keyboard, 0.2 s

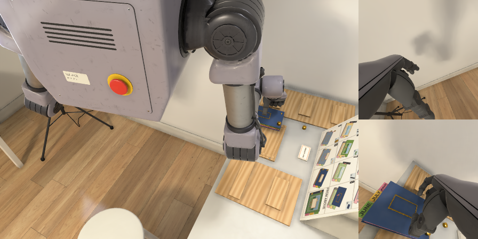R 331 813 811, -3 100 -4, 53 5 85, 27, tips 15 17 108, 24 75 109, 5 43 74, -11 40 66, -27 38 59. L -374 726 1042, 0 100 0, -28 0 -96, 96, tips 15 12 123, 26 -105 124, 5 -106 125, -16 -106 122, -40 -102 103. Base. Camera 1619, -4 73 69, 100 5 0

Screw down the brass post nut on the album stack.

R> a3 f20 w2 k1 x1
